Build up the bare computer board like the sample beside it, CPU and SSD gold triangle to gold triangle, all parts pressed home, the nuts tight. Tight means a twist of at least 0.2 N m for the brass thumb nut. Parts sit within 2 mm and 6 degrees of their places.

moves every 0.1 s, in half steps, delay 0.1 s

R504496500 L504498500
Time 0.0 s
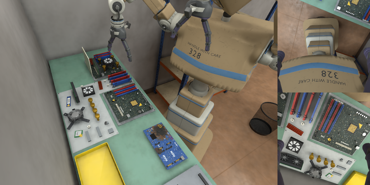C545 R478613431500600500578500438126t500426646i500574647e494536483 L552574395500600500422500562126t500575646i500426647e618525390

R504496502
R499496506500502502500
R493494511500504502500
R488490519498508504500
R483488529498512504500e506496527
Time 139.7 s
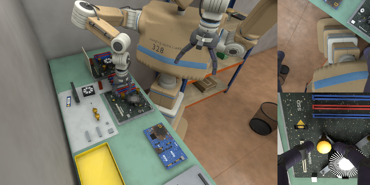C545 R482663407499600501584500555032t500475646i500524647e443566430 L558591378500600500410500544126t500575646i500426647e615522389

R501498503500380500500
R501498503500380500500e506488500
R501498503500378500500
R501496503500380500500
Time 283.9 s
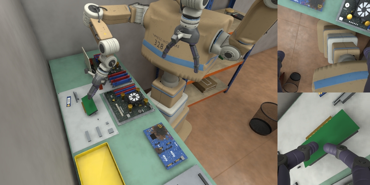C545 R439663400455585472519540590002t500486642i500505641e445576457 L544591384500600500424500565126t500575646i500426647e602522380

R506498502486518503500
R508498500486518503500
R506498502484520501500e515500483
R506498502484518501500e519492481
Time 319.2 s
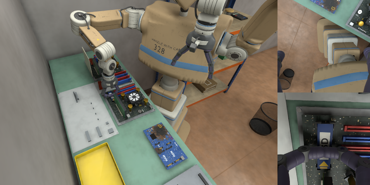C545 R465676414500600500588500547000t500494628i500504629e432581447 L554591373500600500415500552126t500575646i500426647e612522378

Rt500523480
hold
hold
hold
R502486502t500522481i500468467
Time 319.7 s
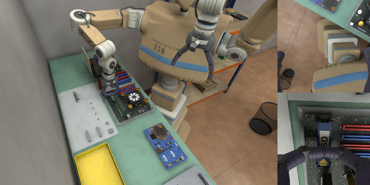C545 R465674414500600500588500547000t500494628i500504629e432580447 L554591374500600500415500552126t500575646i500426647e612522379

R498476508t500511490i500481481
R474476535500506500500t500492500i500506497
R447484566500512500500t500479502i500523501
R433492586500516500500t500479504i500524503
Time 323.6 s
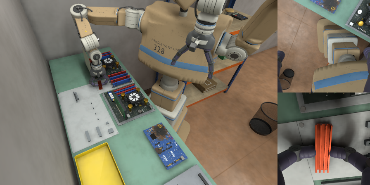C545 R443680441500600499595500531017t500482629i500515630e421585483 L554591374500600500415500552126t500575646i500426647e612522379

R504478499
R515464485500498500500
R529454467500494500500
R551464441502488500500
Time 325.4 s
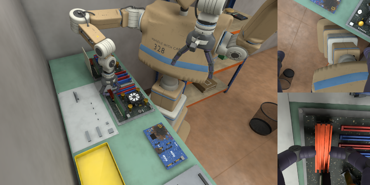C545 R465673414500600500588500548016t500482629i500515630e431580448 L554591374500600500415500552126t500575646i500426647e612521378

hold
R502498500
R502500498500500498500
R504500499
R504500499502502498500
R504502499
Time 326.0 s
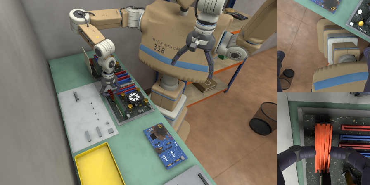C545 R465673414501600500588499548016t500482629i500515630e431580448 L554591374500600500415500552126t500575646i500426647e612521378

R502506500500500500500
R502506502
R502506502
Rt500508496i500485491
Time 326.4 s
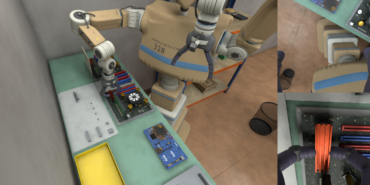C545 R465675414502600501588498548017t500482629i500515631e431581447 L554591374500600500415500552126t500575646i500426647e612521378

hold
hold
R502506502t500514492i500477484
R502512502t500521487i500469474
R502518502t500522486i500468473
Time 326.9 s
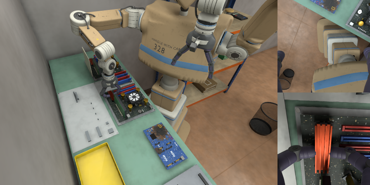C545 R465676414501600501588498548017t500482629i500515630e431582447 L554591374500600500415500552126t500575646i500426647e612521378

R502522502t500524485i500465471
R502522502t500524484i500464470
R502518502t500524484i500463470
R500506502
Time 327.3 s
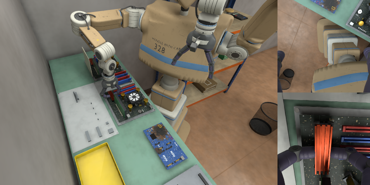C545 R465677414501600500588499548016t500482627i500515628e431583447 L554591374500600500415500552126t500575646i500426647e612521378

R502494502
R502494502t500524484
hold
Rt500522484i500465471
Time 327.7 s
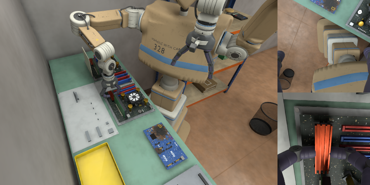C545 R465676414502600501588497548016t500483629i500515629e431582447 L554591373500600500415500552126t500575646i500426647e612522378

Rt500521485i500467473
Rt500516490i500473482
R500496502t500506497i500489495
R500494502t500499500i500500501
Rt500497500i500503500
Rt500495500i500504500
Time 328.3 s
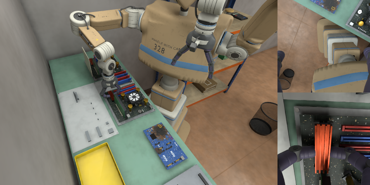C545 R465676414502600501588497548017t500481629i500515630e431582447 L554591374500600500415500552126t500575646i500426647e612521378

Rt500494500i500507499
R502498500t500497501i500506500
Rt500500501
R502494500i500501501
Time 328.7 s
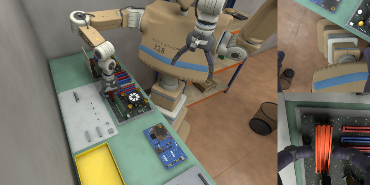C545 R465676414502600501588498548029t500476629i500521630e431582447 L554591374500600500415500552126t500575646i500426647e612521378

R502476500
R502458502
R503448503e503452507
R504448501e510444502
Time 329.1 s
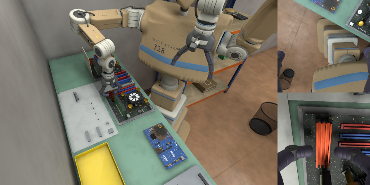C545 R465671414502600501588498548029t500477630i500523631e431579448 L554591374500600500415500552126t500575646i500426647e612521378

R502466502
R502486500
hold
hold
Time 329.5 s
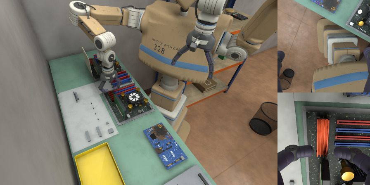C545 R465664414501600500588498548029t500477630i500522631e432572449 L554591374500600500415500552126t500575646i500426647e612522378

B500500499
B496503490
B489509473
B482515456
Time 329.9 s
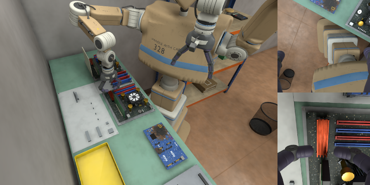C545 R465665415502600501588498547029t500477630i500522631e433572451 L553591374500600500415500553126t500575646i500426647e612522378

B478519445
B476521439
B477520442
B480516452
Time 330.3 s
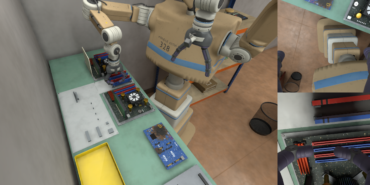C545 R472664433502600500594498533029t500477630i500522631e445572472 L553591379500600500424500565126t500575646i500426647e611522374

B487511468
B494505485
hold
hold
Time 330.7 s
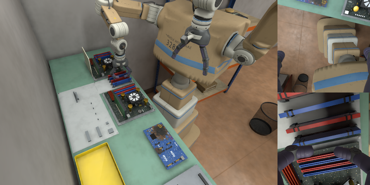C545 R478664444502600500597498523029t500477630i500522631e454572486 L553591382500600500431500573126t500575646i500426647e609522371

hold
hold
hold
hold
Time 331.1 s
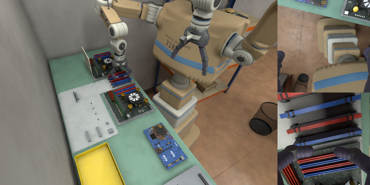C545 R477665444502600500597498523029t500477630i500522631e454572486 L552591382500600500431500573126t500575646i500426647e610522371

hold
Rt500499500i500501500
Rt500488507i500512507
Rt500461511i500539512
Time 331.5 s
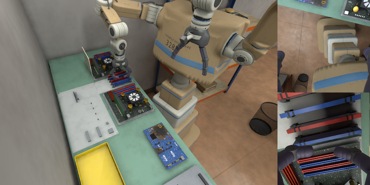C545 R477665444502600500597498523029t500477630i500523631e454572486 L552591382500600500431500573126t500575646i500426647e610522371

Rt500442504i500565504
Rt500440491i500562493
Rt500458485i500544485
Ri500521488
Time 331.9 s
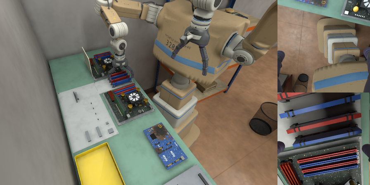C545 R477665444502600500597498523126t500420638i500581640e454572486 L552591382500600500431500573126t500575646i500426647e610522371

hold
hold
R506496506500486502500t500508507i500492505
R509496510500470502500t500512510i500487508
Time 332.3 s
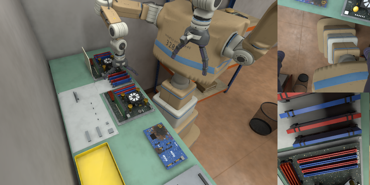C545 R477665444502600500597498523126t500399627i500602629e454572486 L552591382500600500431500573126t500575646i500426647e610522371

R511498509498464502500t500512510i500487508
R509500510498468502500t500512509i500489507
R506500508500478502500t500504503i500495503
R504498502t500519508i500471511
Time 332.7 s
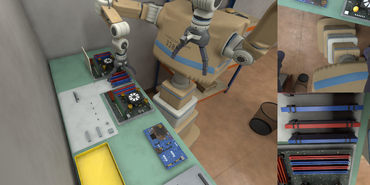C545 R479665445500600500589500545126t500413638i500588637e454572486 L552591382500600500431500573126t500575646i500426647e610522371

Rt500501500i500496502
Rt500517506i500473508
Rt500494498i500509497
hold
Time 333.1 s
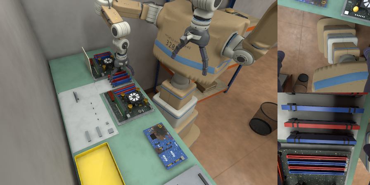C545 R479665446500600500588500548126t500423643i500573645e454572486 L552591382500600500431500573126t500575646i500426647e610522371

hold
hold
R500510500
R500522500
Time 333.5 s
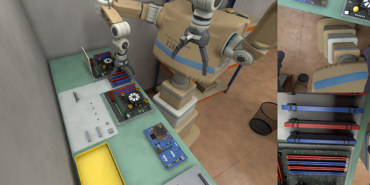C545 R479665446500600500588500548126t500418641i500581642e454572486 L552591382500600500431500573126t500575646i500426647e610522371

R500526500i500501500
R502522500t500509505i500496503
R502512500t500513505i500490505
Ri500488505
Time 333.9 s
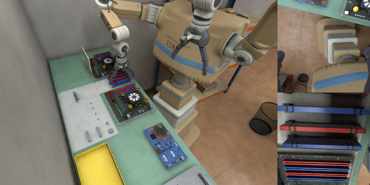C545 R479670445500600500588500548126t500419642i500581642e454575485 L552591382500600500431500573126t500575646i500426647e610522371

Rt500505501i500489503
Rt500492497i500493501
Rt500495499i500496502
Rt500503501i500491503
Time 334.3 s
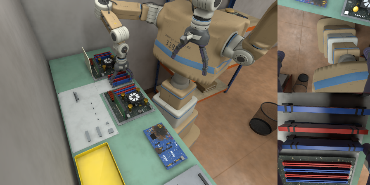C545 R479671445500600500588500548126t500425645i500571646e454576485 L552591382500600500431500573126t500575646i500426647e610522371

Rt500509504i500483505
Rt500509503i500482504
Rt500512505i500478503
hold
hold
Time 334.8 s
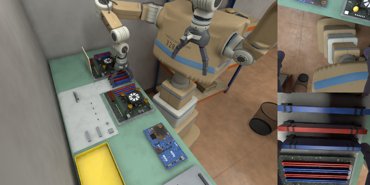C545 R479671445500600500588500548126t500425645i500568648e454576485 L553591382500600500431500573126t500575646i500426647e610522371

R500486500
R500474500i500479503
R502464502
R506462494
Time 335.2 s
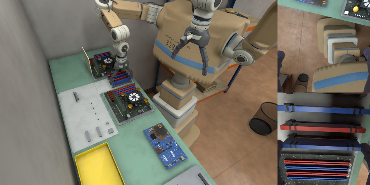C545 R479668445500600500588500548126t500425646i500567647e454574485 L552591382500600500431500573126t500575646i500426647e610522371

R522474455
R538488414e534488412
R545496402
R540498414
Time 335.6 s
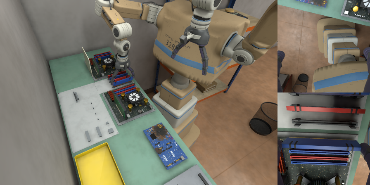C545 R482663436500600500588500548126t500424646i500567647e458571477 L552591382500600500431501573126t500575646i500426647e610522372

R529502442
R517504471
R507504490
hold
